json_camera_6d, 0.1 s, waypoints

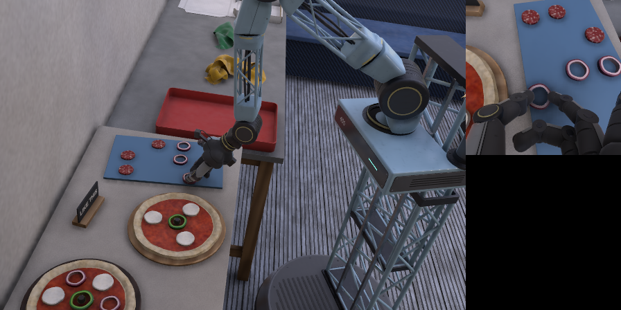R -132 56 1704, -64 51 58, 24 -58 78, 23, tips 0 -29 176, 30 128 154, 0 18 180, -30 -25 119. Camera 1162, 12 -77 -62
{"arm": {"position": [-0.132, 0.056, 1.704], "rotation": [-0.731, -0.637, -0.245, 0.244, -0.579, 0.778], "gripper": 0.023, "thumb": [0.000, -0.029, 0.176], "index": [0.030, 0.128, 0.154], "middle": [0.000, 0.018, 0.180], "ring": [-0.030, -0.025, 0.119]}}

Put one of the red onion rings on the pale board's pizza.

{"arm": {"position": [-0.130, 0.047, 1.695], "rotation": [-0.732, -0.633, -0.252, 0.236, -0.583, 0.778], "gripper": 0.008, "thumb": [0.000, -0.025, 0.175], "index": [0.030, 0.129, 0.153], "middle": [0.000, 0.014, 0.178], "ring": [-0.030, -0.025, 0.119]}}
